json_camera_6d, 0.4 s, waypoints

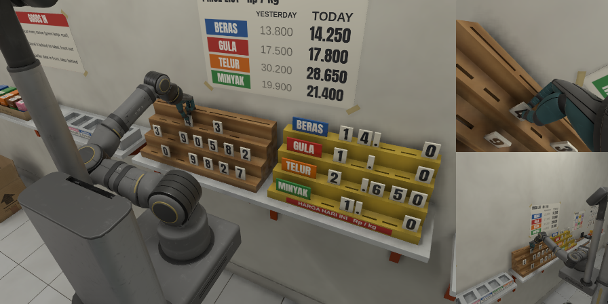R -144 -129 1189, 13 78 61, 56 -57 61, 0, tips 12 30 104, 14 44 106, 6 36 60. Base. Camera 1585, -9 -81 -57
{"arm": {"position": [-0.144, -0.129, 1.189], "rotation": [-0.822, -0.263, 0.506, 0.555, -0.570, 0.606], "gripper": 0.000, "thumb": [0.012, 0.030, 0.104], "index": [0.014, 0.044, 0.106], "middle": [0.006, 0.036, 0.060]}, "base": [0.000, 0.000, 0.000]}

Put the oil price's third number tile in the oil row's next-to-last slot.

{"arm": {"position": [-0.148, -0.149, 1.171], "rotation": [-0.822, -0.263, 0.506, 0.555, -0.570, 0.606], "gripper": 0.000, "thumb": [0.013, 0.032, 0.104], "index": [0.014, 0.042, 0.105], "middle": [0.006, 0.036, 0.060]}, "base": [0.000, 0.000, 0.000]}
